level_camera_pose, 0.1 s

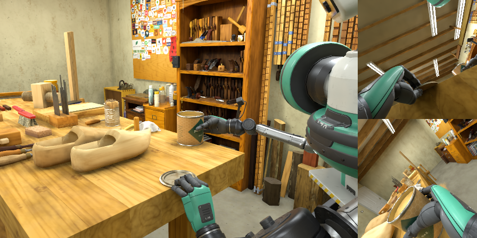R 57 284 1045, -97 11 -23, -23 0 97, 96, tips 15 -18 120, 21 104 125, 4 101 125, -12 100 121, -28 96 106. L 19 352 669, -46 0 89, 0 100 -1, 0, tips 15 -40 123, 20 -54 125, 5 -54 125, -13 -54 122, -28 -51 109. Camera 355, 0 24 97, 100 0 0
R514571511403511477477500597096t500500500i500500500m500500500r500500500l500500500 L505588417454500589500600499000t500500500i500500500m500500500r500500500l500500500

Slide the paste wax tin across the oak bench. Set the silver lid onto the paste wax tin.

R513571510404511476476500597091t501519506i500491502m500498500r500499500l500499500 L505582416452500588500600499000t505465480i500521489m500512494r501506498
